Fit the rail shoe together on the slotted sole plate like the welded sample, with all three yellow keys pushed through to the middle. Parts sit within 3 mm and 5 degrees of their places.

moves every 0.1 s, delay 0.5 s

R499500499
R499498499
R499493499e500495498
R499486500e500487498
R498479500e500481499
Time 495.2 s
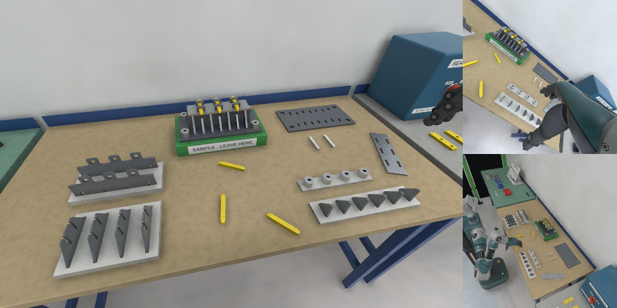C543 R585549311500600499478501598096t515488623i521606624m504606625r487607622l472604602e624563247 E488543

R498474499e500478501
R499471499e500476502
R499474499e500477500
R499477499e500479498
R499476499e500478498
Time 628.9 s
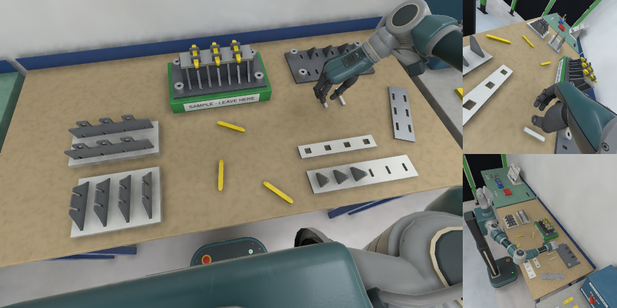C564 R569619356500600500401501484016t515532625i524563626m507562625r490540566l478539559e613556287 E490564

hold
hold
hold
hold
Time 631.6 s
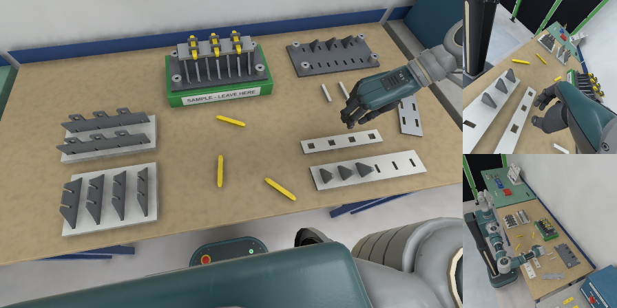C564 R576609324495600500401495484018t515531625i524563626m507563626r490540566l478539559e623550258 E490564

R502509487e500499490
Re500500497
hold
R499500500
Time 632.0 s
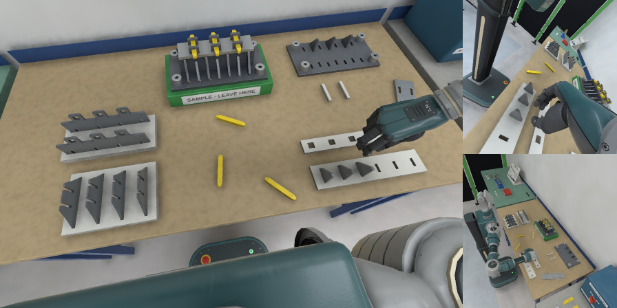C564 R581609306493600499402493484019t515530625i524564626m507564626r490540566l478539559e624550239 E490564

hold
hold
hold
hold
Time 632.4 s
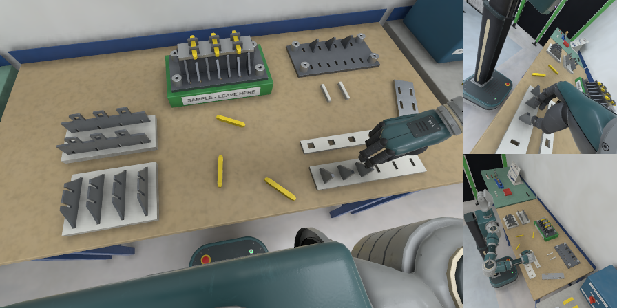C564 R582612302491600498402491484020t515530625i524564626m507564626r490540566l478539559e623550233 E490564

R499500501
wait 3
R500506498500499500500
R502512497t500501500i500499500m500499500
R502520498500498500500
R501523499i500498500m500498500
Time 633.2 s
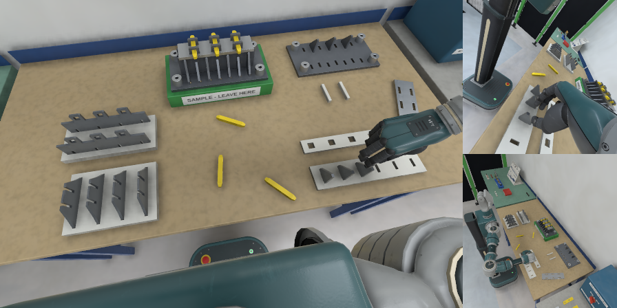C564 R582612302491600498402491484020t515530625i524564626m507564626r490540566l478539559e624550233 E490564

R499522499
R499516499
R499508499501500499500
hold
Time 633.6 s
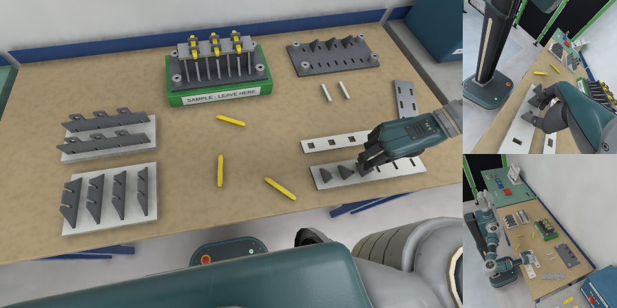C564 R582617301491600498402491482018t515530625i524564626m507563626r490540566l478539559e624550234 E490564

hold
Rt500505500i500496500m500497500
Rt500507500i500494500m500494500
Rt500507500i500493500
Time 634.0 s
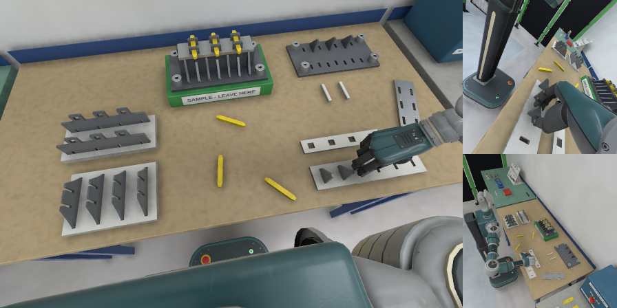C564 R582624301491600498402491482017t515531625i524562626m507562626r490540566l478539559e624549236 E490564

Rt500507499i500493499m500494499
Rt500507499i500493499m500494499
Rt500504499i500498499m500499500
Rt501510497i499497499m499498499r500500499
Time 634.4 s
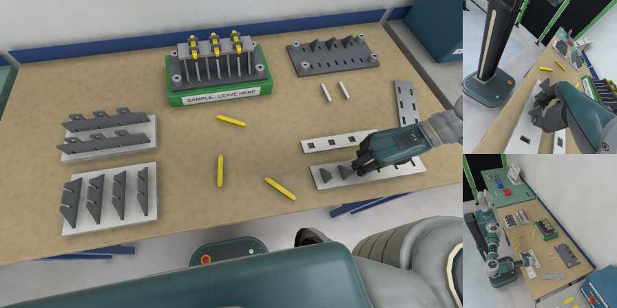C564 R583624301492600499402492482010t515534625i524559626m507559626r490540566l478539559e624549236 E490564

Rt502516494i498494497m499495497r500500497l501500497
Rt502519493i498491497m499492496
Ri498491496r500500497
R499498499t502517494m499492496r500500497l501500498
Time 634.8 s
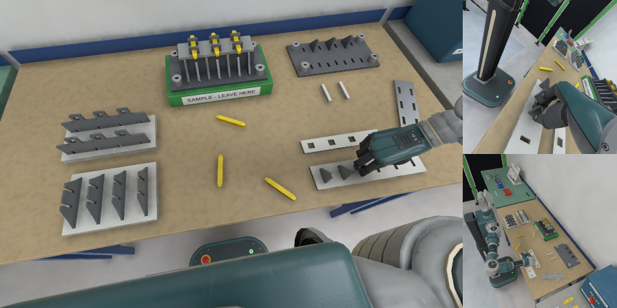C564 R582624301492600499402491482003t515537626i525554626m507555626r490540566l478539559e624549236 E490564

R499494500l501500498
R498490500r500500497l500500498
R498487499l500500498
R497486499r500501497l500500498
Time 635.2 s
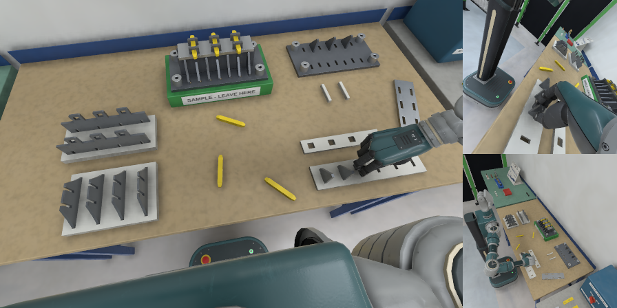C564 R583624301492600499402492482001t515539625i524555626m506556626r490540563l479539557e624549236 E490564

R497488499
R497492500r500501498l500501498
hold
R499499500
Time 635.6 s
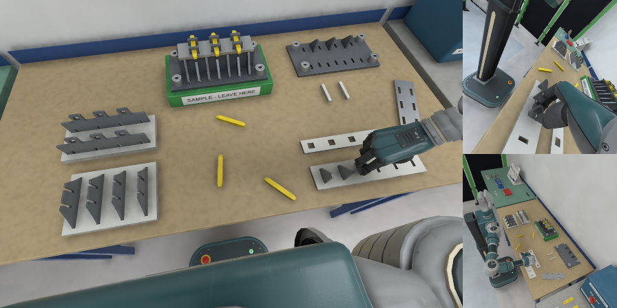C564 R582621301492600499402492482001t515539625i524555625m506556625r490540560l479540554e624549235 E490564

Rr500501499l500501499
R499499499
R499498499
R499494501500502500500r499501499
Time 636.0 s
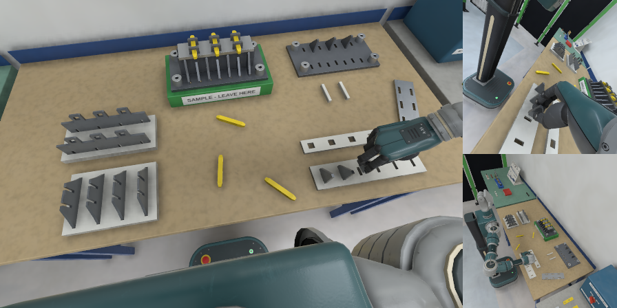C564 R582617301492600499402492482001t515539625i524555625m506555625r490541558l479540552e624549234 E490564

R500490504500504500500
R501489509500508500500
R502491513500511500500
R503494517500515500500e501503499
R504496520501517500500e501503500
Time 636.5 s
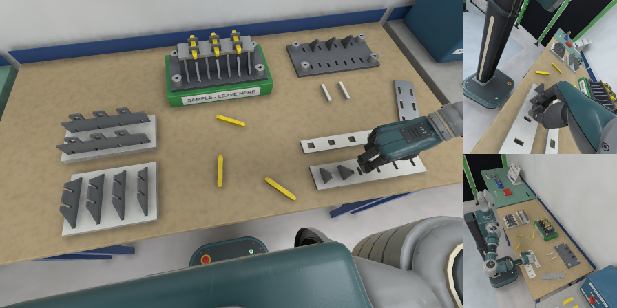C564 R582617301492600499402492483001t515539625i524555625m506555625r490542556l478541551e624549234 E490564

R504498521501519500500e500502500
R504499522501520500500e501500501
R504499522501520500500e500500502
R504499522501520500500e501500502
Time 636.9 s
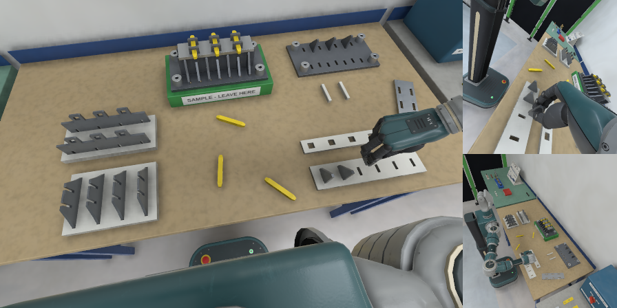C564 R583613306491600500400491497001t515539625i524555625m506555625r489542556l478541551e624549233 E490564

R504499522501520500500e500500503
R504500522501519500500e501500504
R504499522501519500500e501500504
R504499522501520499500
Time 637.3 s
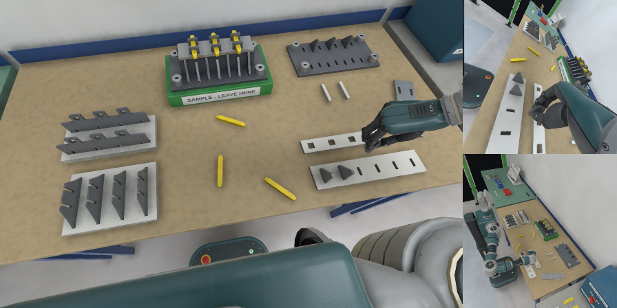C564 R585613316492600502403491524001t515539625i524555625m506555625r489542556l478541551e624550234 E490564

R504499522501520499500
R503499522501520500500
R503499522500520500500
R503499522500519500500
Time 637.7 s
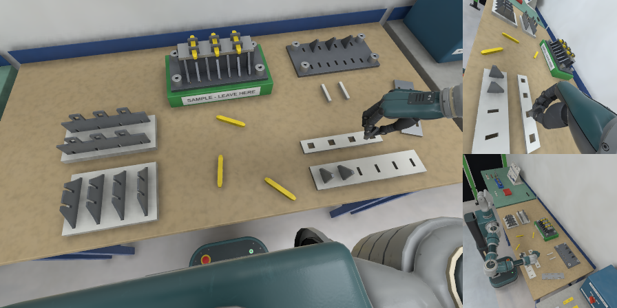C564 R586613324492600504412491546001t515539625i524555625m506555625r489542556l478541551e624550235 E490564

R504499522501519499500
R503499522501520499500
R503499521501520500500
R502499522501519500500
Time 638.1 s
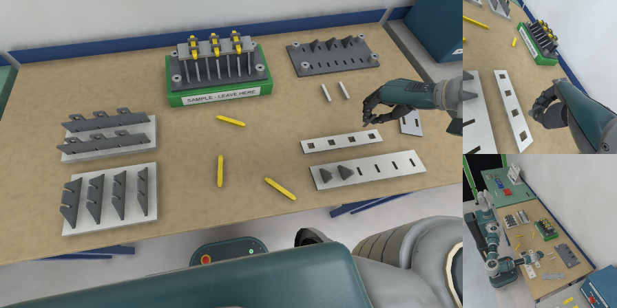C564 R588613334494600506431492572001t515539625i524555625m506555625r489542556l478541551e624548238 E490564

R503499522500519500500
R502499522500520500500m500491495r500501500
R503499522500520500500
R502499521501520500500
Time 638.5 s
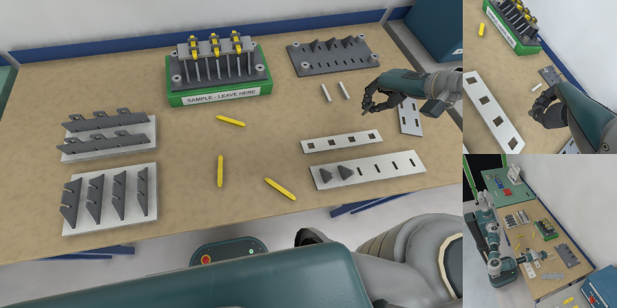C564 R590613344497600507453492588001t515539625i524554625m506555625r489542556l478541551e624547243 E490564

R503500521501520500500
R503500521500520500500
R503499522500520500500
R503499522500520500500
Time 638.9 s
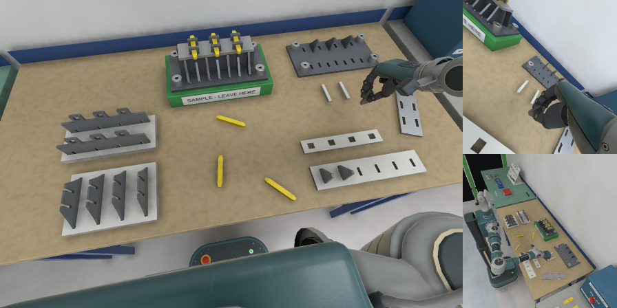C564 R592613353499600507478493597001t515539625i524554625m507555625r490543556l478541551e624547250 E490564

R503499522501520499500
R503499522500520499500
R503499522500520500500
R503499522500520500500
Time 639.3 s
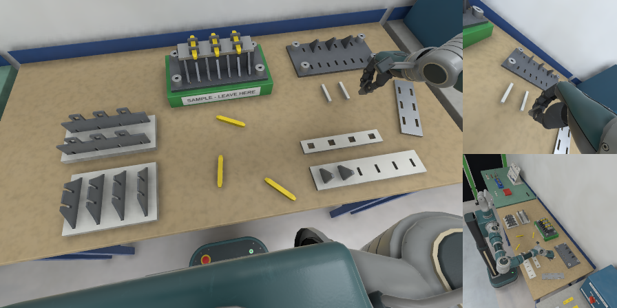C564 R594613362501600507506493600001t515539625i524554625m507555625r490543556l478541551e623549259 E490564

R503500522500519499500
R503500522500519499500e488503531
R504500522500520500500
R504499522500520500500
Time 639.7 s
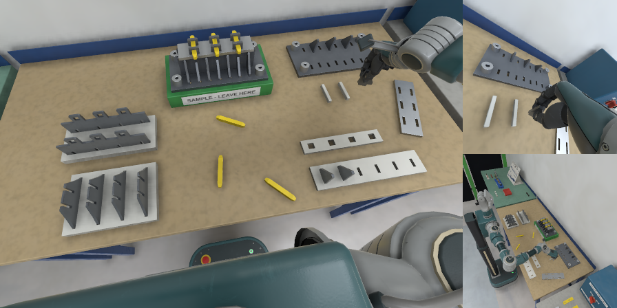C564 R596613372504600507533493594001t515539625i524554625m507555625r490543556l478541551e621552270 E490564

R503500521500520500500
R503500521500520499500
R504500521500520499500
R504500522500519499500
